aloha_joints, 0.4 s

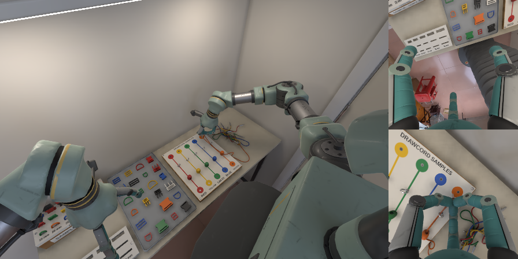R joints 71 63 -88 94 -121 70 -72, 526 -386 822, 24 12 -96, -7 -99 -14, 0, tips 0 -10 133, 8 4 132, -4 3 133. L joints 111 42 -93 120 -108 112 -49, 405 171 1071, 0 0 -100, 0 -100 0, 142, tips 0 82 147, 71 -41 147, -71 -41 147. Torso joints 365. Base. Camera 159 149 1537, 43 -54 -73, -78 -62 -1
[1.931, 0.727, -1.622, 2.091, -1.884, 1.955, -0.847, 1.00, 0.000, 0.082, 0.147, 0.071, -0.041, 0.147, -0.071, -0.041, 0.147, 1.234, 1.103, -1.535, 1.640, -2.120, 1.228, -1.254, 0.00, 0.000, -0.010, 0.133, 0.008, 0.004, 0.132, -0.004, 0.003, 0.133, 0.365, 0.000, 0.000, 0.000]

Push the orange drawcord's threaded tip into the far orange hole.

[1.931, 0.727, -1.621, 2.092, -1.884, 1.955, -0.846, 1.00, 0.000, 0.082, 0.147, 0.071, -0.041, 0.147, -0.071, -0.041, 0.147, 1.242, 1.087, -1.532, 1.595, -2.101, 1.232, -1.290, 0.00, 0.000, -0.007, 0.131, 0.005, 0.003, 0.129, 0.001, 0.000, 0.129, 0.365, 0.000, 0.000, 0.000]
